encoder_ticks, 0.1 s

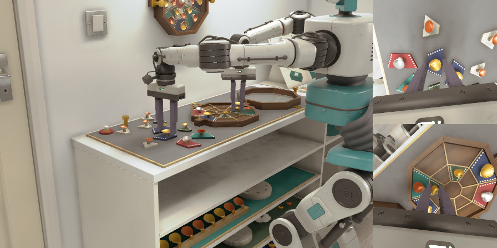R joints 97 -5 -104 75 100 -78 -58, 435 91 47, 0 0 -100, 69 72 0, 21. L joints 97 70 -105 89 92 -81 120, 462 448 38, 0 0 -100, 98 19 0, 44. Torso joints 258. Base. Camera -614 1419 550, 67 -67 -32, -71 -71 -1
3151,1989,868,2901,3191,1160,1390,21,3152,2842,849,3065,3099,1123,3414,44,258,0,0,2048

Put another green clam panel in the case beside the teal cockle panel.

3148,1989,867,2900,3189,1162,1390,36,3147,2841,848,3064,3098,1128,3414,27,258,0,0,2048
